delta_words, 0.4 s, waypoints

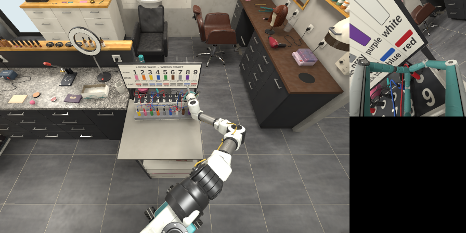R 117 1004 910, -6 40 91, 30 88 -37, 0, tips 0 0 166, 7 6 166, -6 3 166. Base. Head -42 57. Camera 2043, 0 85 53, 100 0 0

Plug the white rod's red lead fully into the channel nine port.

R left 2 down 13 near 6 cw 1 tipleft 1 open 8t500512492i484490489m513493491 B500500500 E500500
